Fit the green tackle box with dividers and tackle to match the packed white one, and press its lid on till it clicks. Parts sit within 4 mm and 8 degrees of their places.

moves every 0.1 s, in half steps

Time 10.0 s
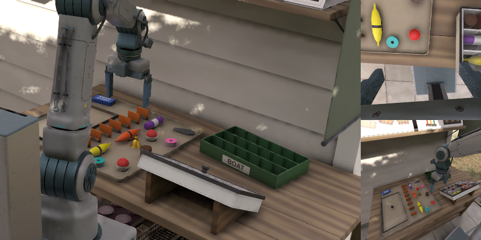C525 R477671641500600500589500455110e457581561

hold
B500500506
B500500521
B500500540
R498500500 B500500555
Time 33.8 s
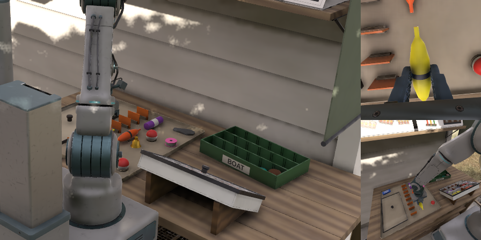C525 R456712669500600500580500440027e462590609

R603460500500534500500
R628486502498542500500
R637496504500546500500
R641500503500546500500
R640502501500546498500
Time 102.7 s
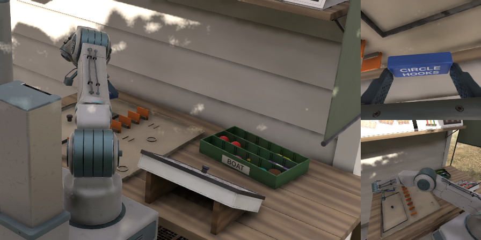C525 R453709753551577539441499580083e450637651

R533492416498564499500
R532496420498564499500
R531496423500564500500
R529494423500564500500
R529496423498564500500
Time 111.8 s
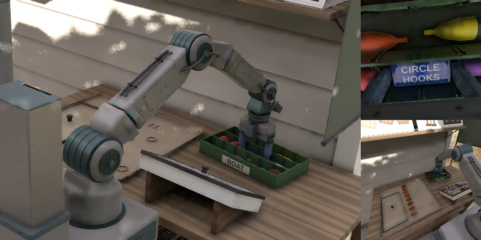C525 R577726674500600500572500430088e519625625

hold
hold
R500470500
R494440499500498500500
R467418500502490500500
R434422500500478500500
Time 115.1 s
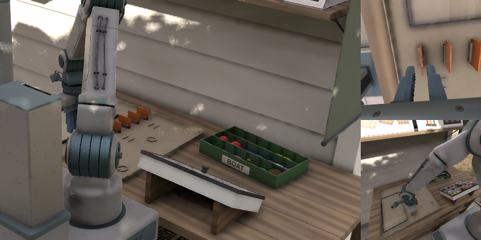C525 R433712672500600500557500582017e462593615

R502540501
R502546501
R500536502
R500518498
hold
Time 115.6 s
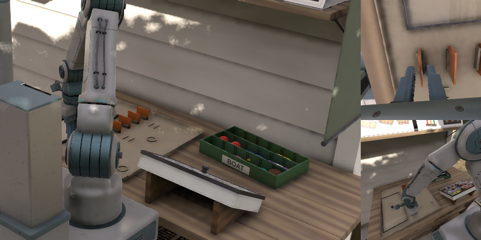C525 R433721672500600500557500582017e461597620

R502500500
R502500500500500500483
hold
hold
hold
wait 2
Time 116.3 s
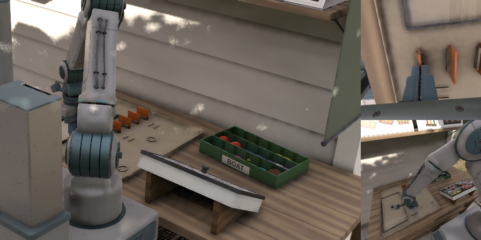C525 R434721672500600500557500582002e461597620

R500470500e495486481
R502438500
R517410502500506500500
R540408503500514500500
R576430508498524500500
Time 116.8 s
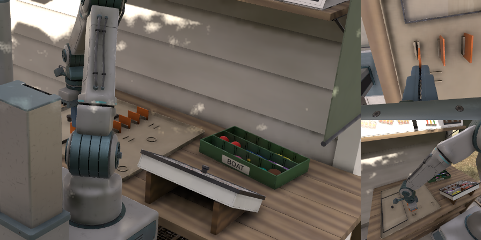C525 R437705672500600501561500580002e463590610

R607462507498534500500
R632488511500542500500
R643498511500546498500
R646500510500548498500
R645502512500548500500
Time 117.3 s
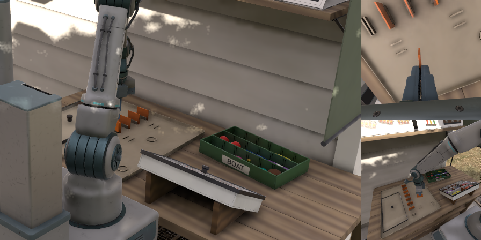C525 R469701675500600500585500553002e472588606

R645502512500546500500
R644502510500546498500
R644502510500546498500
R644502510500546500500
R645502512500546500500
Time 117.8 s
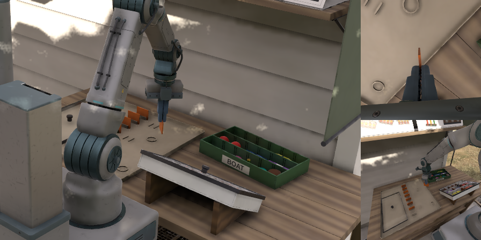C525 R506701678499600500599501515002e484593610

R645502512501546498500
R644502510501548498500
R644500510500548498500
R646502510500546500500
R645504512500546500500
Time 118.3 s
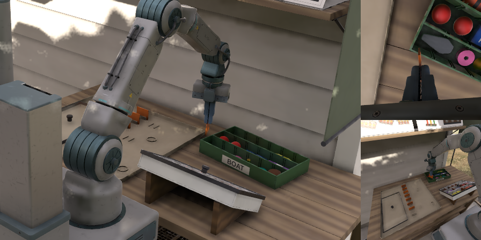C525 R543701681500600500596500474002e499603617

R644508510501546498500
R643512511501546498500
R639520512500544500500
R630524510500542500500
R601524509500532498500
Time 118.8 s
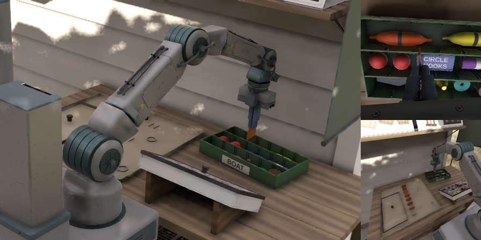C525 R578705684499600499579500438002e518624626

R567516506501522498500
R532508505
hold
R500500500
R498498500500500500500
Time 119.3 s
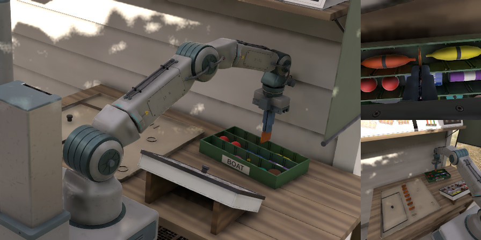C525 R587707685500600500572500431002e523633627

hold
hold
R502514500500502500500
R502530500
R502544500
R500548500
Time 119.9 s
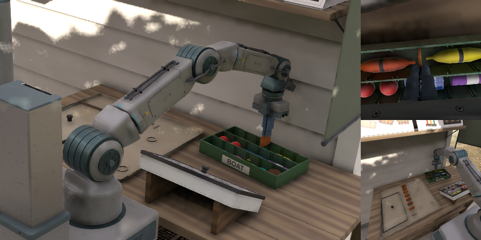C525 R587712685500600500572500430002e524635628

R500546500
R500542500
R500522500
hold
hold
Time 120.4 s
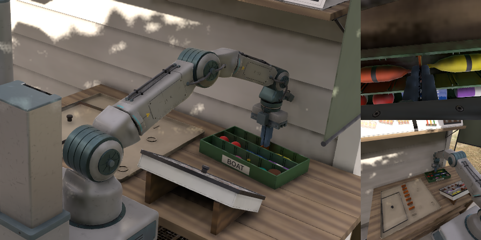C525 R587720685500600500572500430002e525638629

R500502500500500500511
hold
hold
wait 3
R497478503
R489460507
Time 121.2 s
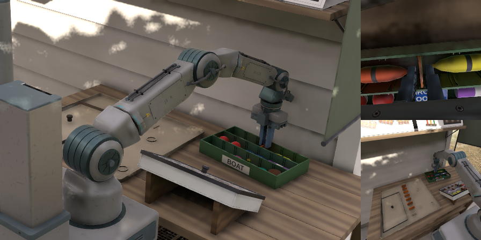C525 R587719685500600500572500430013e524638629

R470462522
R451484535500500500487
R435500547
R435506547
R451522535
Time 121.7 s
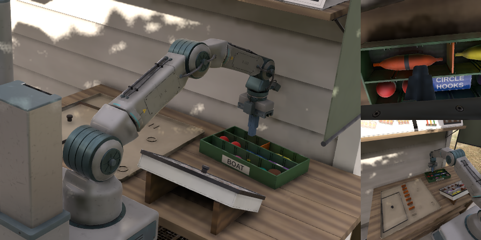C525 R575715694500600500572500430000e517633632

R474538519
R491540506
R499528502
R503514503
R508506508
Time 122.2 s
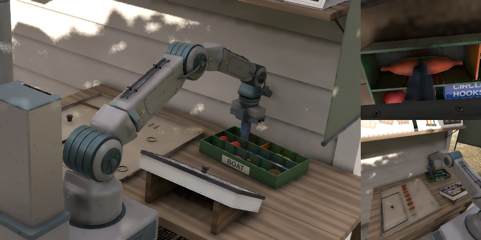C525 R572722697500600500572500430000e516636634

R511502510
R511504512
R511504510
R511504510
R508504506
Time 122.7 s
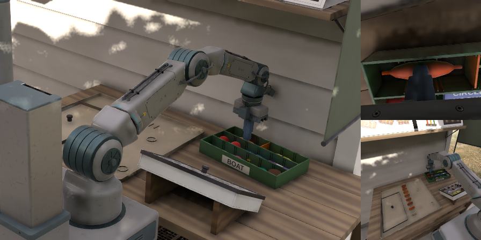C525 R574722699500600500572500430000e518641636

hold
hold
R500498500
R502490500
R502472500
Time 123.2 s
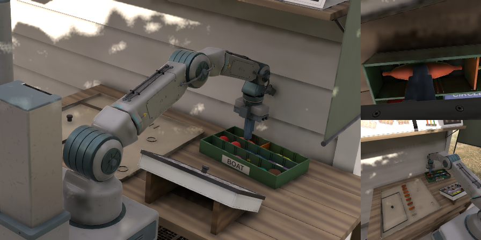C525 R575721700500600500572500430000e519642636

R505456495
R518462479
R534478461
R553490440
R568496424
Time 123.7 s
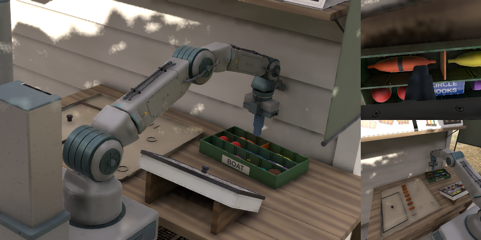C525 R583714691500600500572500430000e521637631

R574500414
R574500414
R564502425
R551510440
R531526466
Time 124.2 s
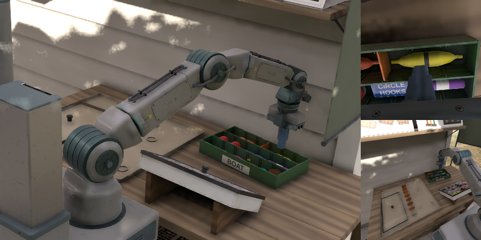C525 R599716672500600500572500430000e530636622

R513540485
R503538497
R502526500
R502510501
R503502503
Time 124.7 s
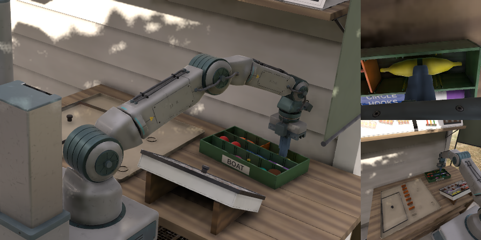C525 R600722672500600500572500430000e532640622

R503502505
R506502507
hold
hold
hold
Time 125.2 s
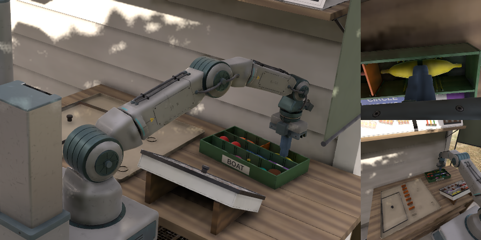C525 R601722673500600500572500430000e533642622

R500498500
R498488500
R494464501500498500500
R482442500500494500500
R451440504500484500500
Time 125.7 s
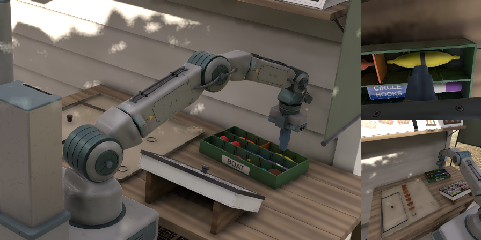C525 R599714673500600500574500432000e531638622

R417452506500474500500
R385472509500466500500
R368488509500460500517e420406493
R360498509500456500500
R356500510500456500500
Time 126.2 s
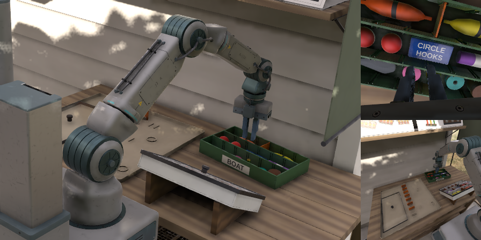C525 R568709675501600500592500460017e514614619

R356500508499456502500
R358500510499456502500
R358500510499456502500
R358500510500456500500
R358500510500456500500
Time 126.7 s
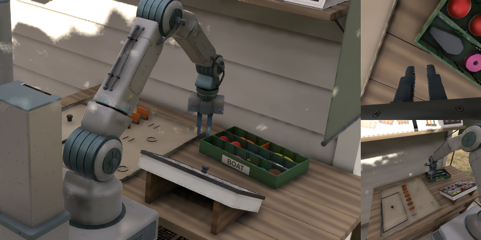C525 R532710677500600500600500498017e497601615

R358500510500456500500
R358502510500456502500
R358502510499456502500
R358500510498456500500
R358500510500456500500
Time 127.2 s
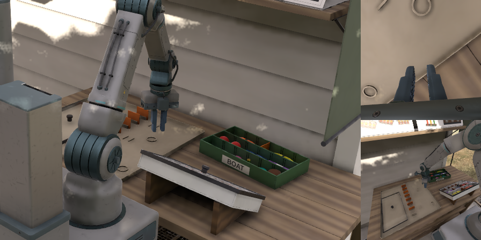C525 R496710679500600500593500536017e484595614

R356500510500456500500
R358502510500456502500
R358502510500456502500
R360504509500456500500
R362506509500458500500
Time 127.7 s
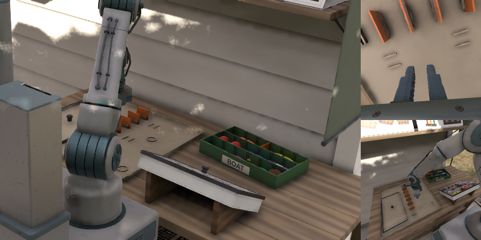C525 R460711681501600500572499569017e472594615

R370508509500460500500
R401506506500468502500
R433504506500478502500
R468502504
R488502501
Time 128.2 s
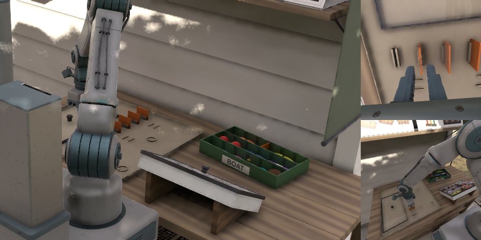C525 R441712682500600500557500582017e465596620

R500500500500500500500
R502500500
hold
R500512500
R502530500
R502544500
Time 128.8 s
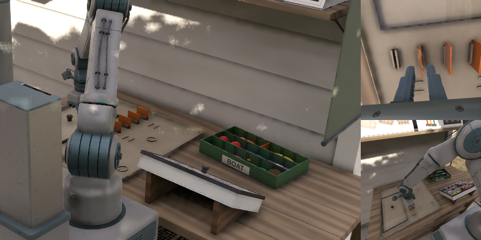C525 R441715682500600500557500582017e465597621

R502540500
R500528498
R500512500
hold
hold
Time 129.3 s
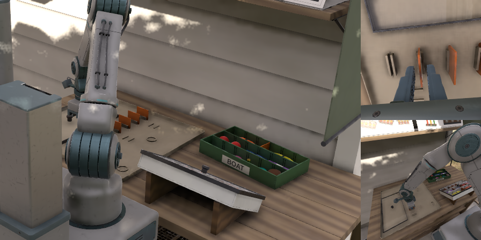C525 R441721682500600500557500582017e464600625

R500500500500500500483
hold
hold
hold
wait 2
R500472500
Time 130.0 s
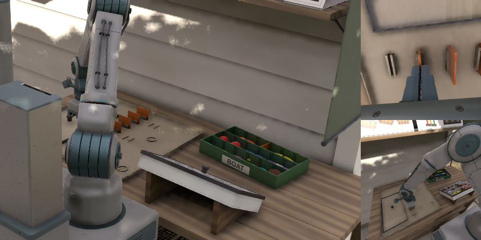C525 R441721682500600500557500582002e464600625

R502442500
R516414498500506500500
R534410496498512500500
R568428492498522500500
R600458488500534500500
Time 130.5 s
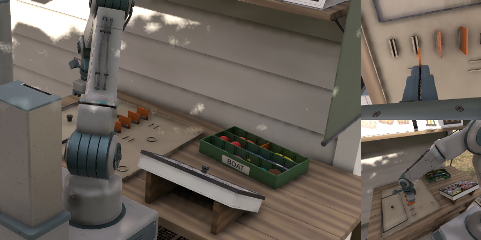C525 R448703682500600500563500577002e467592613

R624484484500542500500
R634496484500546500500
R638500483500548500500
R640502483500548498500
R638502483500548498500
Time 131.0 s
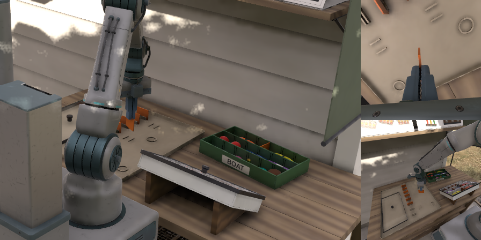C525 R481701678500600500588500547002e476590607

R638502485500546500500
R638500485500546500500
R640502483500548500500
R638502483500548498500
R638502483500546498500
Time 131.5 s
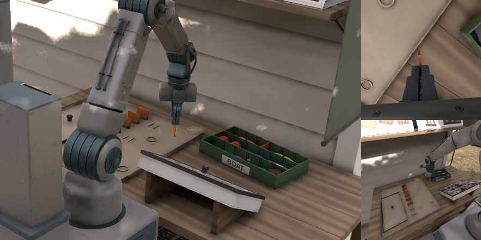C525 R516701674500600500600500507002e487593608

R638500483500546498500
R638500483500548500500
R638502483500548500500
R638504483500548500500
R638508483500546498500
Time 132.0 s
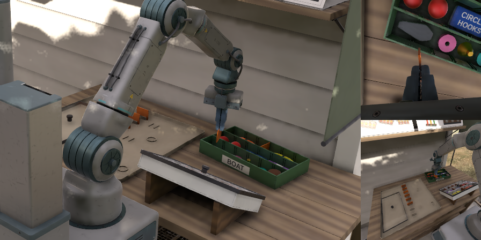C525 R551701670499600500594501465002e501601612

R636514484500546498500e560554527
R630520485501544498500
R620524487502542500500
R594520488500532500500
R564516491500522500500
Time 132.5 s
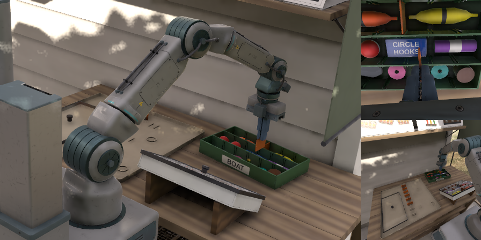C525 R582706666499600500575500434002e517616617

R530508497
R510502500501504498500
hold
hold
hold
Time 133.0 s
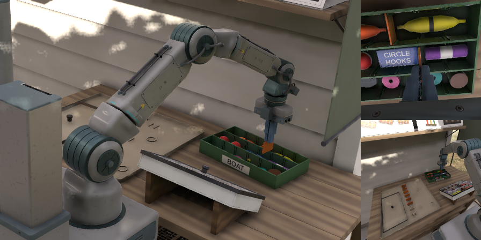C525 R586707666500600500572500430002e520618618

R500514498
R500530498
R500544498
R500548500
R498548500
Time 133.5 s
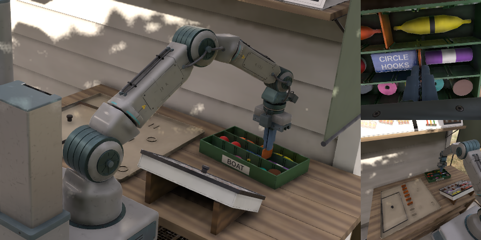C525 R586714666500600500572500430002e521621619

R498542500
R498524500
hold
R500500500
hold
hold
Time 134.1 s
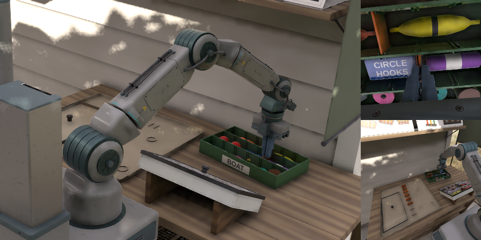C525 R586720666500600500572500430002e522623620

R500500500500500500511
hold
hold
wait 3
R494474501500498500500
R484448504500494500500
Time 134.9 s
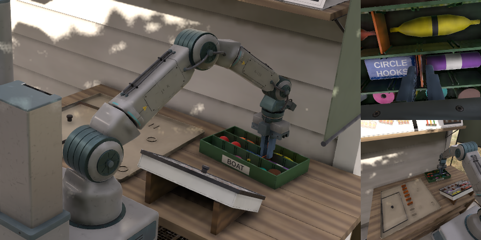C525 R586719666500600500572500431013e522622620

R455440509500484500500
R421456515498472500500
R391476524498462500500
R377490526500456500504
R368500526500452502500
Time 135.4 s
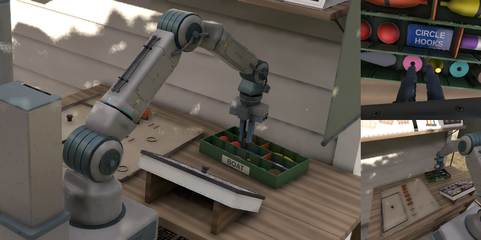C525 R565709670500600500587500451014e509609617

R366502524500450500500
R363500527500450500500
R363500527500452500500
R366500526499452502500
R367502528499452502500
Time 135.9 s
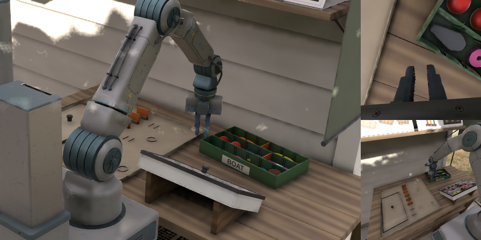C525 R531710676500600500600500492017e495600615

R365502529500450500500
R364500527500452500500
R364500525500452500500
R366500526500452502500
R365502529500450502500
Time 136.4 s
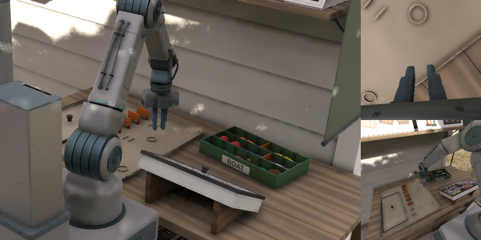C525 R496710683500600500594499535017e483596616

R364502527498450500500
R364504527498452500500
R366504526500452502500
R371506527500454502500
R380506525500456500500
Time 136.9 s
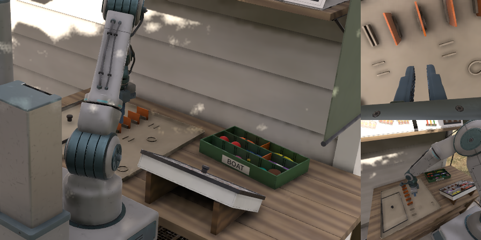C525 R463711690500600500571500571017e473598622

R406508519500466500500
R437504511500478502500
R470502505500490502500
hold
R498500500
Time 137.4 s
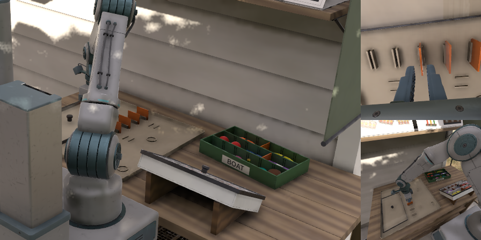C525 R448712692500600499557500582017e468601625

hold
hold
R500520500
R502540500
R502546500
R500534500
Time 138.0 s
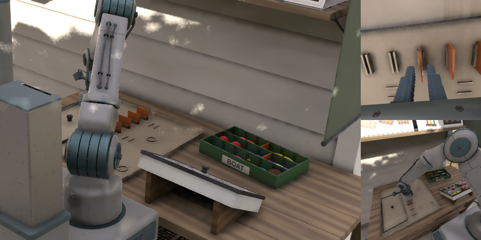C525 R448718692500600499557501582017e468603628

R500518500
hold
hold
R502500500502500500483
hold
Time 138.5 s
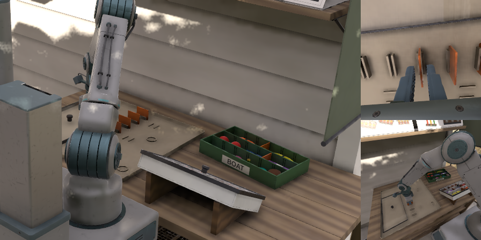C525 R448721693500600500557500582009e468604629

hold
hold
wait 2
R500472500
R502440500
R516412498500506500500
